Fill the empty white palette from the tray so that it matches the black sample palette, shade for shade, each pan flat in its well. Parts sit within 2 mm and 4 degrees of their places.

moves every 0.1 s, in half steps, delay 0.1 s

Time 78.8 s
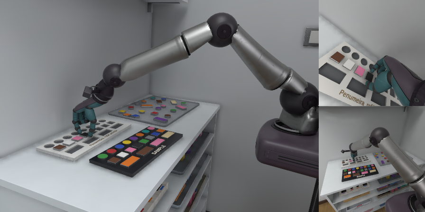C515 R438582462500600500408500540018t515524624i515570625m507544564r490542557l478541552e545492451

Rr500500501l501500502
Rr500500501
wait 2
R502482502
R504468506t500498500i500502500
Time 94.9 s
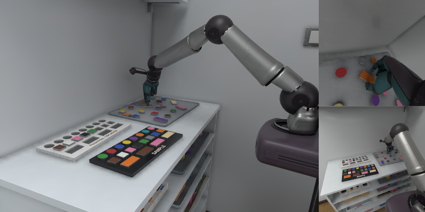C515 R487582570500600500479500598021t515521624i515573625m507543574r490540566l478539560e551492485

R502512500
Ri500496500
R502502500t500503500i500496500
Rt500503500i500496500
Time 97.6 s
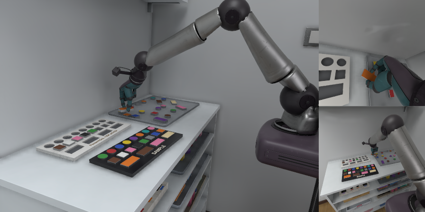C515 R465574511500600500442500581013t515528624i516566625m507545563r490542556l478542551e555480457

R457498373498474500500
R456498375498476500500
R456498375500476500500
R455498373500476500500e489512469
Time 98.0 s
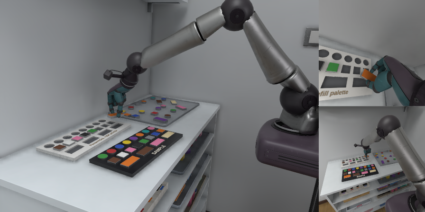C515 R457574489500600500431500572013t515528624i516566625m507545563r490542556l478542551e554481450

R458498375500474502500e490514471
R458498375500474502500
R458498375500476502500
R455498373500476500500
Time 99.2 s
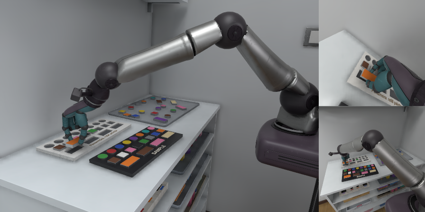C515 R438579435500600500408500540013t515528624i516566625m507545563r490542556l478542551e546494437

R502498500
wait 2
R504506502500502500500
R504512502
R504516502
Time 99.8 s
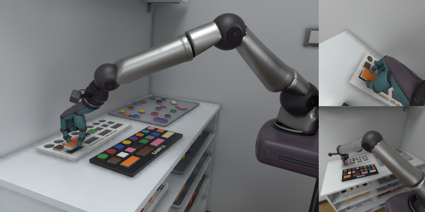C515 R437580435500600500408500540013t515528624i516566625m507545563r490542556l478542551e546494437

R502514502500502500500t501507498i500493498r500501500
Rt500502499i500497499
R502504500t500499500i500501500r500499500
Rt500497500i501503500r500499500
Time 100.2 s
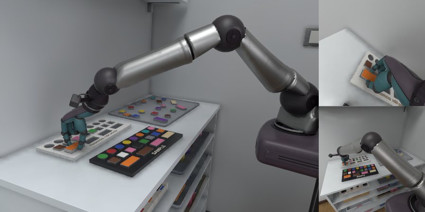C515 R437582435500600500409500541014t515527624i515567625m507545563r490543556l478542551e545495436

hold
hold
hold
hold
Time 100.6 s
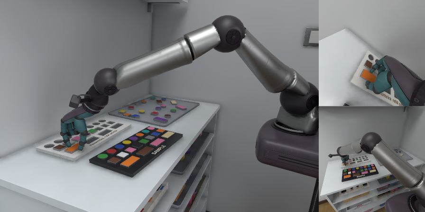C515 R437582435500600500409500541017t515525624i516569625m507545563r490542556l478542551e545495436

R504486502
R504476502
R502474502t500499500i499501500m500499502r500500502l500499501
R502482502m500499506r500500504l500499503
Rm500498507r500499503l501497504
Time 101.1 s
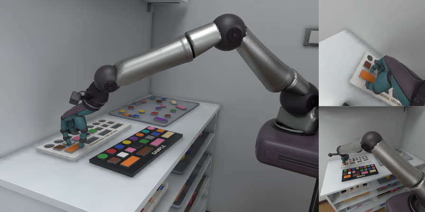C515 R438579435500600500409500541018t515524624i516570625m507545564r490541557l478542551e546494437

Rm500499507r500499506l501498505
Rm500500506l500500502
Rr500500504l500500502
Rr500500502l500500502
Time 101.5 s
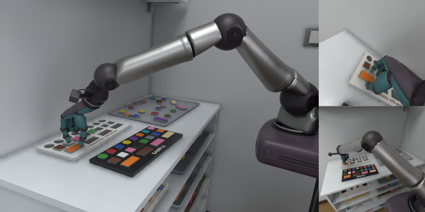C515 R438579435500600500409500541018t515524624i515570625m507543573r490540563l478540556e546494437

Rr500500502
R507492513500502500500l501500502
R513480537500504500500
R520472571500510500500t500497500i500503500l501500501
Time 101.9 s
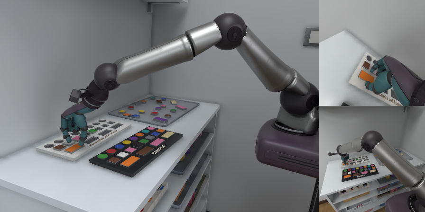C515 R438578437500600500409500542018t515524624i515570625m507544574r490540566l479539559e547493438

R526472602500512500500l500500501
R532480622500514500500
R535486634500516500500
R537490635500516500500
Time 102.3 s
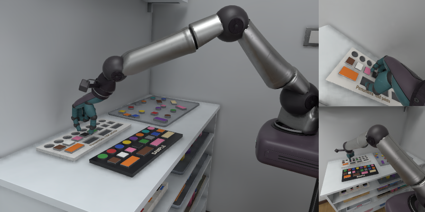C515 R443575456500600500413500548022t515521624i515573625m507544574r490540566l478539559e550486445

R537494635500516500500
R537496635500516500500
R537498635500516500500
R537498635500516500500
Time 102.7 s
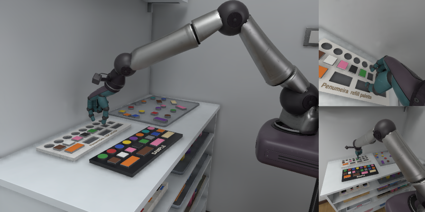C515 R449574479500600500418500557022t515521624i515573625m507544574r490540566l478539559e552483453

R537498635500516500500
R535498634500516500500
R535498634500516500500
R537498635500514500500
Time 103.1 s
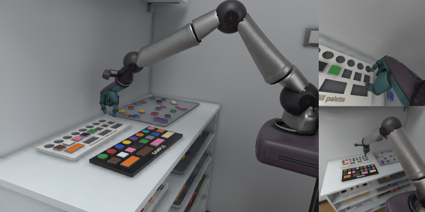C515 R454574501500600500423500564022t515521624i515573625m507544574r490540566l478539559e553482463

R537498635500516500500
R537498635500516500500
R535498636500516500500
R535498636500516500500e506516572
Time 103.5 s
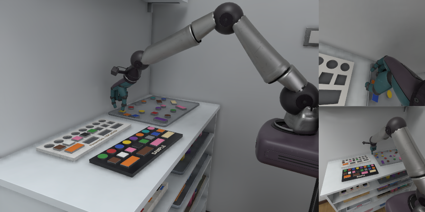C515 R460574524500600500429501571022t515521624i515573625m507544574r490540566l478539559e554483473

R537498635500516502500
R537498635502516502500
R537498635502514502500
R535500636500514500500
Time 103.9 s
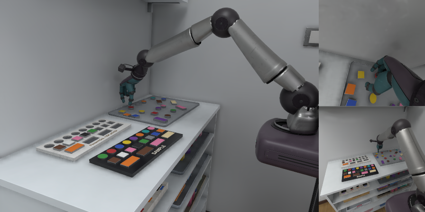C515 R466574547500600500436500577022t515521624i515573625m507544574r490540566l478539559e555486485

R537506635500516500500
R535514630500516500500
R532522618500516500500
R526526598500514500500
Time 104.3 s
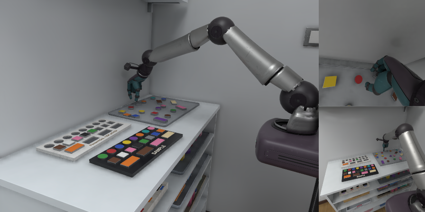C515 R472576569500600499443501582022t515521624i515573625m507544574r490540566l478539559e555494497

R522526572502512500500
R514518545502508502500
R508510521
hold
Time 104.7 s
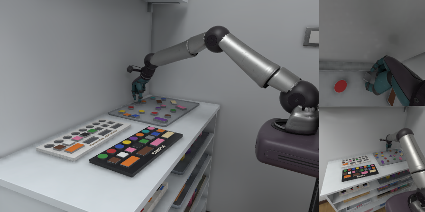C515 R474580579500600500448500585022t515521624i515573625m507544574r490540566l478539559e555499502

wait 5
R502498498
hold
hold
R500504500t500502500i500499500
R500510500t500506499i500495499m500500499r500500499l501500499
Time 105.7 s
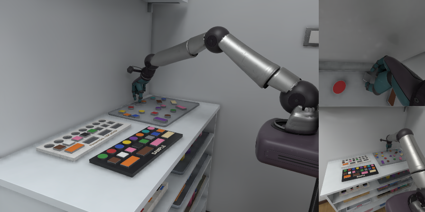C515 R474580579500600500448500585022t515521624i515573625m507544574r490540566l478539559e554499502

R502514500t500501500i500499500m499500501r500500501l501500500
R502512498t500504500i500496500m499500499r500500499l500500499
R505508494t500499501i500501501m500500501r500500501l500500501
R507504491t500504500i500496500m500500499r500500499l500500499
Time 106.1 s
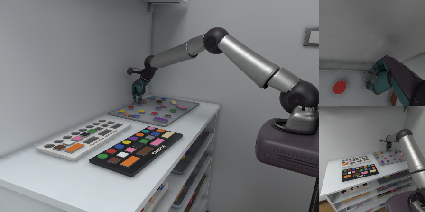C515 R474582579500600500448500585017t515525624i515570625m506544573r490540566l479539559e554500502

R511500487t500498500i500501500m500500501r500500501l500500501
R511498483t500498500
R514498479
R512498481t500497500i499503500
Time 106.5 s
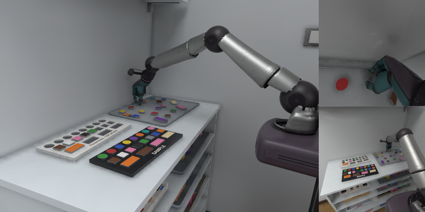C515 R475583577500600500448500585018t515524624i516570625m506544574r490540566l478539560e554498500

R509494489t500497500
R502492500
R500492504
hold
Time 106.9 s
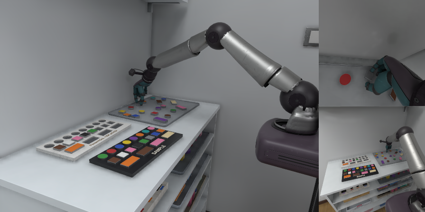C515 R476582575500600500448500585022t515521624i515573625m506544574r490540566l478539560e555496499

hold
hold
R498502502500496500500t500501500
R497506506500492500500t501505500i501496500m500500499r500500499l501500499
R498510506t500500501i500501500m500500501l501500500
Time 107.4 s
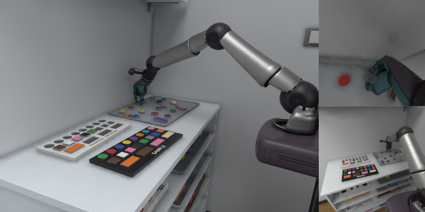C515 R476582576500600500447500585022t515521624i515573625m506544574r490540566l478539560e555497500

R500512504t500504500i500496500m500500499l500500499
R500510500t500503500i500496500m500500501l500499500
Rt500505500i500496500
Rt500504500i500496500l500500501
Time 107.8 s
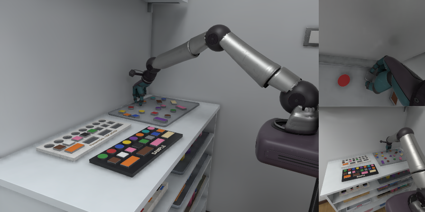C515 R476584577500600500445500584016t515525624i515569625m506543574r490540566l479539559e555498501

Rt500504500i500496500
Rt500500499i499500500
Rt500504499i500496499m500500499l500500499
Rt500509498i501492498m500500497r500500497l501500497
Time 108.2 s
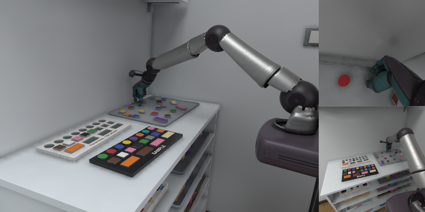C515 R476584577500600500445500584013t515527624i515568625m506543574r490540566l478539560e555498501

Rt501512497i502489497
Rm500500497r500500497l501501497
Ri501489497m500500497r500500497l501501497
R502490500m500500497
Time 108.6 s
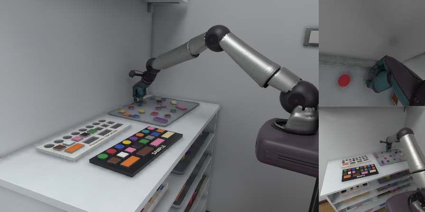C515 R476584577500600500445500584011t515529624i515567625m506543570r490540562l479540556e555498501

R502472500m500500497r500500497l500500498
R499456486500498500500m500500497r500501497l500500498
R491450463500492500500
R480458429500486500500m500500497r500501498l500501498
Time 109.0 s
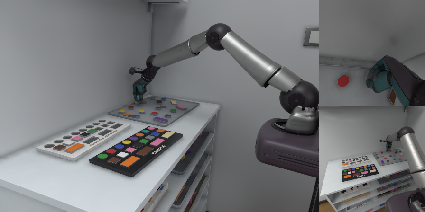C515 R475579575500600500444500583011t515529624i515567625m506544567r490541558l479540553e556495500

R472468400500482500500
R466476380500480500500
R463482371500478500500m500501498r499501499l500501499
R461490369500478500500
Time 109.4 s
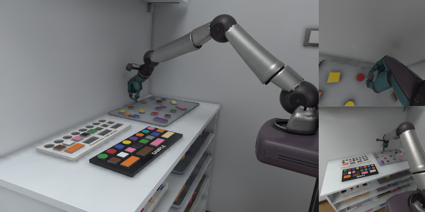C515 R469574556500600500435500576011t515529624i515567625m506544564r490541557l478541552e557488491

R461494367500478500500
R461498367498480500500m500501499r500501499
R463498367498478500500
R463498369498478500500
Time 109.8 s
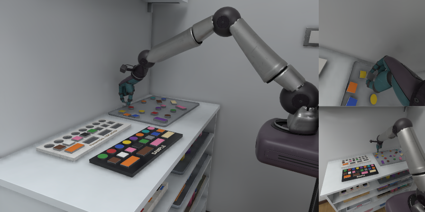C515 R462574534500600500426500567012t515529624i515567625m506545563r490543556l478542551e556483481

R463498369500478500500
R461498369500478500500
R461498367500478500500
R461500369500478500500
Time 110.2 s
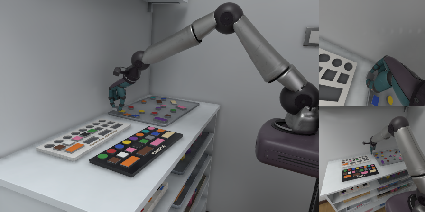C515 R455574512500600500418500557012t515529624i515567625m506545562r490543556l478542551e555482472

R463504369500478500500
R464512375500478500500e483512463
R468518384498478500500
R474522404498482500500
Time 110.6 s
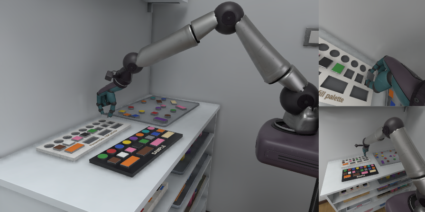C515 R449576490500600500411500546012t515529624i515567625m506545562r490543556l478542551e552483465

R482522429498486500500
R488516455500490500500
R494508478
hold
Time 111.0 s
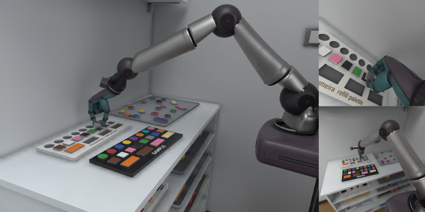C515 R446579480500600500408500540012t515529624i515567625m506545562r490543556l478542551e550485462

Rt500510497
hold
hold
hold
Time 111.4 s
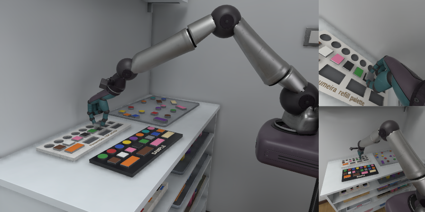C515 R446579480500600500408500540012t515529624i515567625m506545562r490543556l478542551e550485462

hold
R504498502
hold
hold
R502496502
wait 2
R502506500
R502512498500502502500
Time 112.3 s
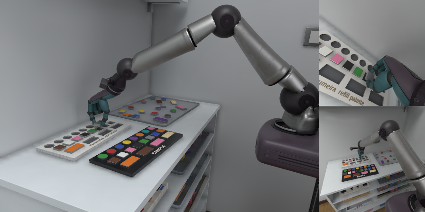C515 R446579480500600500408500540012t515529624i515567625m506545562r490543556l478542551e550485462

R502516498
R502514498t500508498i501492498
R502508500t500503500i500497500
R502504502500500500500t500499500i500501500
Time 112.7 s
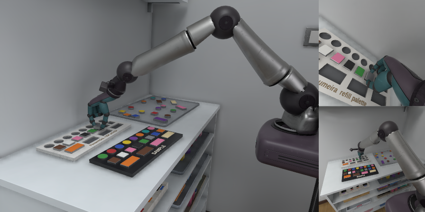C515 R446582480500600500409500540013t514528624i515567625m506545562r490543556l478542551e549486461

Rt500497500i500503500
hold
hold
hold
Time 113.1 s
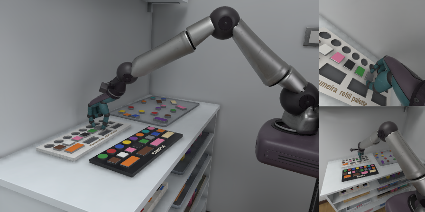C515 R446582480500600500409500540017t514525624i515570625m506545562r490543556l478542551e549487461

hold
R504486500
R504476500
R504474500t500499500m500499503r500499502l500499501
Rm500499506r500497503l500500503
R502492500t501498500r500498506l500499504
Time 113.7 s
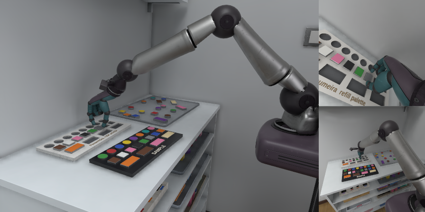C515 R446579480500600500409500540017t514525624i515570625m506545564r490542557l478541552e550485461

Rm500500506r500499504
Rm500500502r500500503l501498505
Rm500500502r500500502l501498503
Rm500500502r500500502l501499503
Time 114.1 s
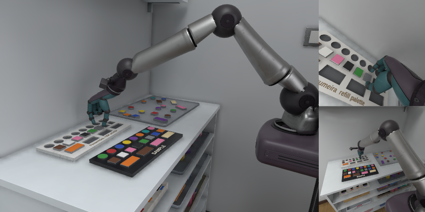C515 R446579480500600500409500540019t515523624i515570625m507544570r490540562l478540557e550485461

Rr500500502
R509492513500498500500m500500502r500500502
R519482537500494500500m500500502r500500502l500500501
R536474567500490500500t500497500i500502500
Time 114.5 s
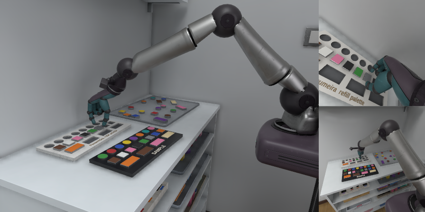C515 R447578482500600500408500539019t515523624i515570625m507544572r490540565l479539559e551484463

R550472596500486500500m500500502
R562480615500484500500i500502500
R564484625500484500500
R567492627498484500500
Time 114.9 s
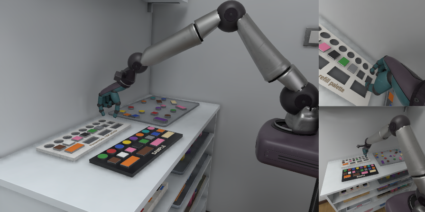C515 R456575499500600501405500532022t515521624i515573625m507544574r490540566l478539560e559480478

R565494627498484500500
R567498627498482500500
R567498627500482500500
R567498627500482502500
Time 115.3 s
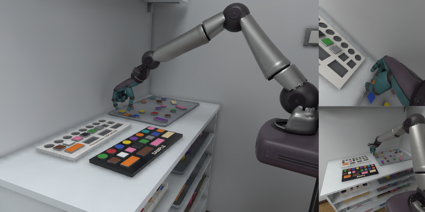C515 R466574521500600500402500522023t515521624i515573625m507544574r490540566l478539560e569480497

R565496627500484502500
R565498627500484500500
R567498627500484500500
R567498627500482500500
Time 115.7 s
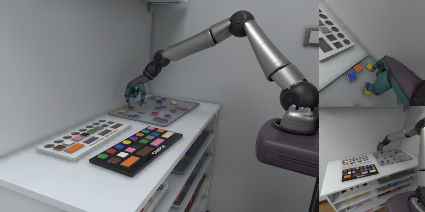C515 R477574542500600500401500512023t515521624i515573625m507544574r490540566l478539560e580485512

R567498627498482500500
R565498627498482500500e550564574
R565500627500484500500e542568567
R567502627500484500500
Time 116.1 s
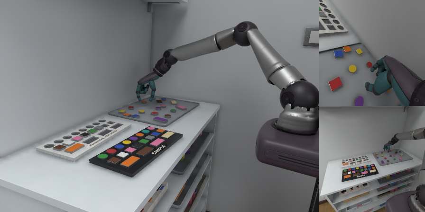C515 R488574564500600500400500502023t515521624i515573625m507544574r490540566l478539560e589495525

R567506627500484500500
R564514619500484500500
R557522610500484500500
R547528588500484500500
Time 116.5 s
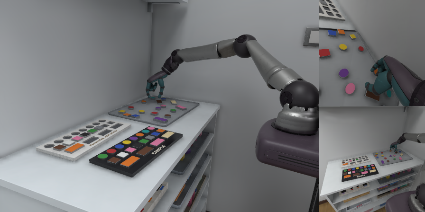C515 R499576585500600500400500492023t515521624i515573625m507544574r490540566l478539560e591508533

R535526565500488500500
R521520540500492500500
R512510519
hold
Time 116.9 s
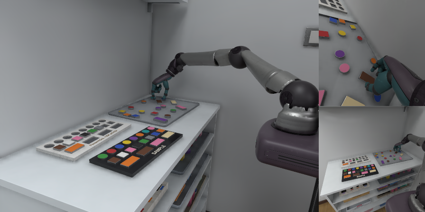C515 R503580594500600499401500487023t515521624i515573625m507544574r490540566l478539560e589518536

hold
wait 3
R500498496
hold
R498498496
